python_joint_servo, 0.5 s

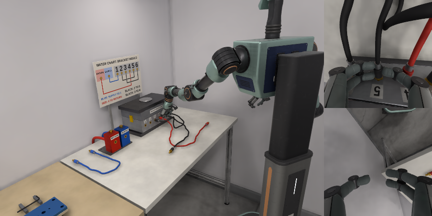R joints -16 7 137 4 -99 -86, 385 -258 143, 37 -3 -93, 1 100 -3, 30, tips 0 -24 129, 12 23 130, -12 23 131. L joints 46 4 39 0 -66 -63, 710 298 64, 33 7 -94, -48 87 -10, 11, tips 0 16 129, 12 -13 130, -12 -13 130. Torso joints 853. Base. Camera -749 845 689, 89 -32 -34, -36 -93 -6
right.servo_j([-0.283, 0.119, 2.387, 0.064, -1.723, -1.494])
right.gripper.move(0.030)
right.move_thumb(0.000, -0.024, 0.129)
right.move_index(0.012, 0.023, 0.130)
right.move_middle(-0.012, 0.023, 0.131)
left.servo_j([0.802, 0.076, 0.687, -0.002, -1.153, -1.098])
left.gripper.move(0.011)
left.move_thumb(0.000, 0.016, 0.129)
left.move_index(0.012, -0.013, 0.130)
left.move_middle(-0.012, -0.013, 0.130)
torso.move(0.853)
base.move(0.000, 0.000, 0.000)

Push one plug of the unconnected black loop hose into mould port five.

right.servo_j([-0.292, 0.122, 2.396, 0.066, -1.721, -1.491])
left.servo_j([0.765, 0.078, 0.753, 0.008, -1.180, -1.101])
left.gripper.move(0.000)
left.move_thumb(0.000, 0.004, 0.123)
left.move_index(0.012, -0.004, 0.125)
left.move_middle(-0.012, -0.004, 0.126)
